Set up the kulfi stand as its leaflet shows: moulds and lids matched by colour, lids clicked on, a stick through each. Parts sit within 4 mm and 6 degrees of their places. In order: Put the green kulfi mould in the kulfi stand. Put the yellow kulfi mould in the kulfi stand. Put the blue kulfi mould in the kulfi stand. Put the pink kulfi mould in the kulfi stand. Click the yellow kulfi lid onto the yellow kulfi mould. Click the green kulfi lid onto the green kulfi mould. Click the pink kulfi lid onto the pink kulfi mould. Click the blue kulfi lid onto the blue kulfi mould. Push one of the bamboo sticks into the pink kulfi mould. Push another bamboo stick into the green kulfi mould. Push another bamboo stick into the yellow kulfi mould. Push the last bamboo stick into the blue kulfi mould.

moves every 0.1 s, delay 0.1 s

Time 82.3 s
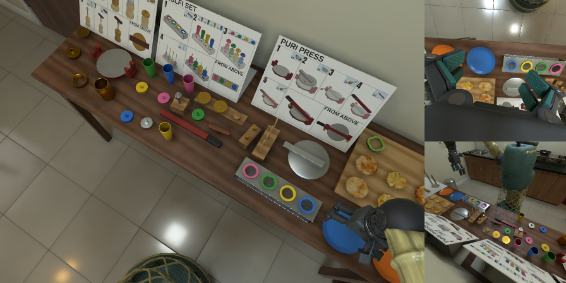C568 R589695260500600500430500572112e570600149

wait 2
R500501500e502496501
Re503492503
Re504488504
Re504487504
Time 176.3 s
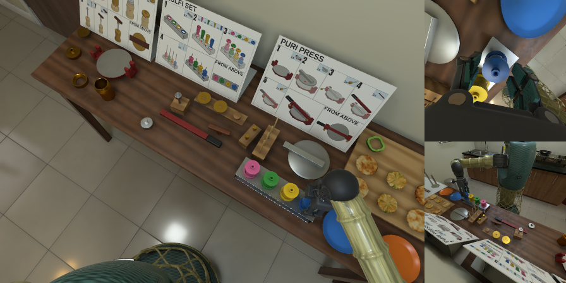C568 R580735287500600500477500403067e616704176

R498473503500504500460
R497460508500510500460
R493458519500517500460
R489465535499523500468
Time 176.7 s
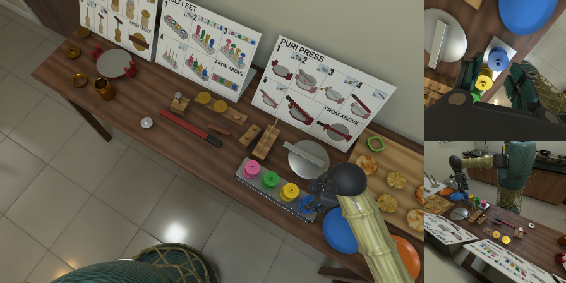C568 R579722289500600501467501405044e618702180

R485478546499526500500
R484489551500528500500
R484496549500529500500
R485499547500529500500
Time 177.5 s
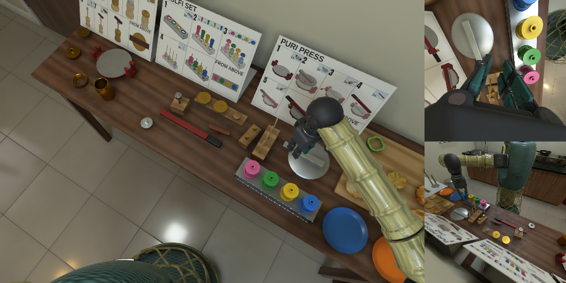C568 R567713329500600499409499460024e622682223

R484500551500528500500
R484499551500526499500
R485499547501522499500e487487544
R487500539501517500500
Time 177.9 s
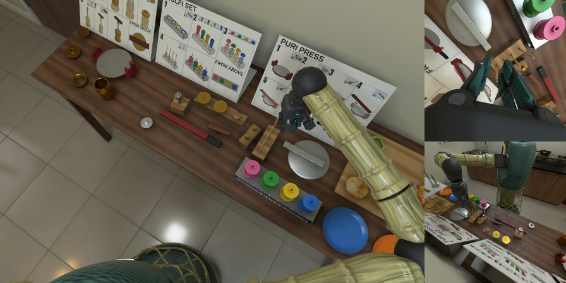C568 R561713351500600499400500498024e618673245

R491501528501510500500
R494500518502504500500
R497499509
R499499503
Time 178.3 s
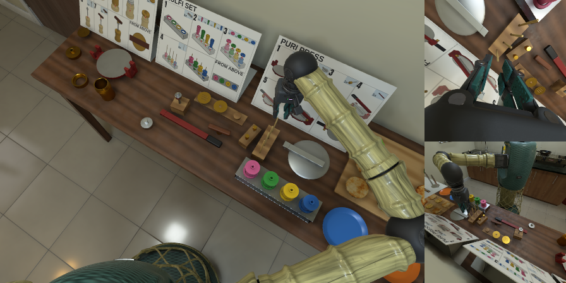C568 R558713362500600500401500511024e614670257

hold
hold
hold
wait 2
R499508499
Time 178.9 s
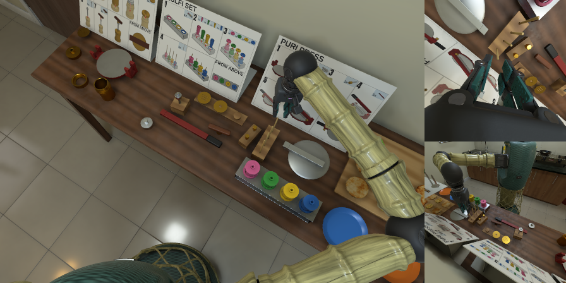C568 R558713362500600500401500511024e614670257

R498517499
R498524499
R499526499
R499521499
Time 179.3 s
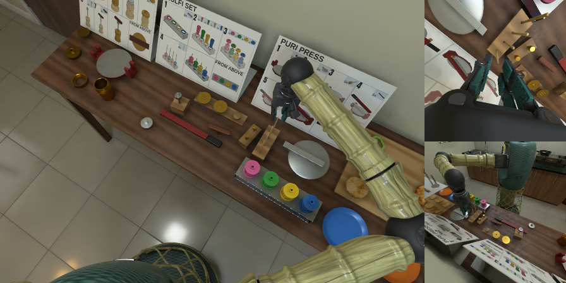C568 R557721362500600500401500511024e614671257

R499513499
R499505500
R499501500
hold
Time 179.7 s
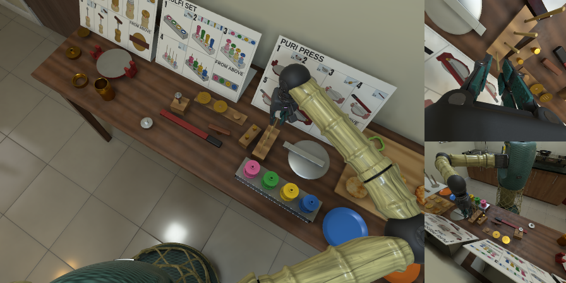C568 R557726362500600500401500511024e614673256

R499499500500500500476
hold
hold
hold
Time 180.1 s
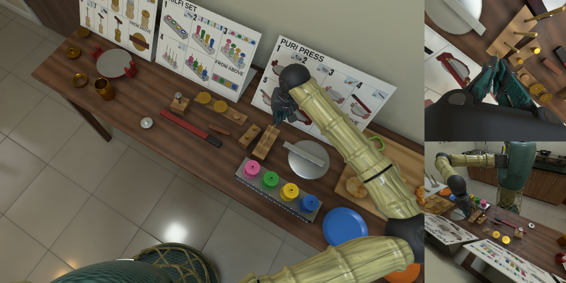C568 R557726362500600500401500511004e614673256

hold
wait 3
R500492500
R500482500e499499502
R499468500499500499500e498495504
